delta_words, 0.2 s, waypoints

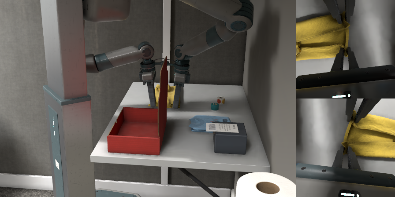R 128 618 1678, -11 99 8, 13 -7 99, 15. L 23 617 1700, 13 99 6, -12 7 -99, 15. Base. Camera 634, 0 33 94, 100 0 0

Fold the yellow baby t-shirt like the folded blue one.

R right 1 down 3 away 2 tipaway 0 close 3 L down 3 away 4 tipaway 0 close 3 B500500500
